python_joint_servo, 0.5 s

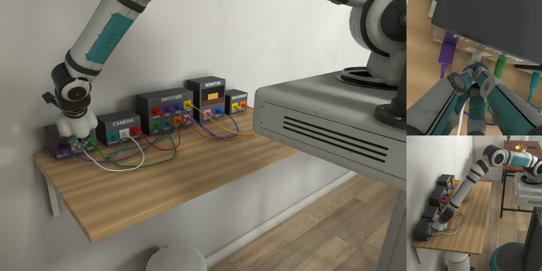R joints -37 62 77 122 -31 28, 696 344 976, 55 -14 -82, -47 -86 -17, 0, tips 0 -4 149, 8 -2 151, 8 7 152, 0 8 150, -7 1 150. Torso joints 862. Base. Camera -161 588 1336, 71 -59 -38, -63 -77 1
arm.servo_j([-0.648, 1.075, 1.349, 2.123, -0.549, 0.480])
arm.gripper.move(0.000)
arm.move_thumb(0.000, -0.004, 0.149)
arm.move_index(0.008, -0.002, 0.151)
arm.move_middle(0.008, 0.007, 0.152)
arm.move_ring(0.000, 0.008, 0.150)
arm.move_little(-0.007, 0.001, 0.150)
torso.move(0.862)
base.move(0.000, 0.000, 0.000)

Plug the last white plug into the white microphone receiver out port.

arm.servo_j([-0.642, 1.089, 1.321, 2.118, -0.550, 0.473])
arm.gripper.move(0.081)
arm.move_thumb(0.000, 0.040, 0.107)
arm.move_index(-0.050, 0.017, 0.082)
arm.move_middle(-0.031, -0.042, 0.082)
arm.move_ring(0.031, -0.042, 0.083)
arm.move_little(0.050, 0.014, 0.083)
